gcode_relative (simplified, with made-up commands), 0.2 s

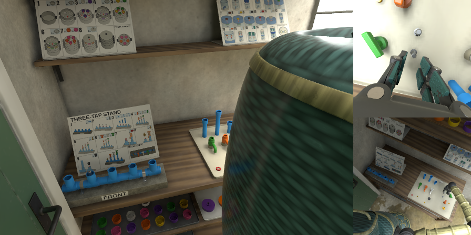R 679 -548 74, 0 0 -100, 18 98 0, 33. Base. Camera -90 328 722, 81 -34 -48, -41 -91 -4

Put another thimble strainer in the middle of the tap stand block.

G91 G1 X0.4 Y-0.1 Z-11.1
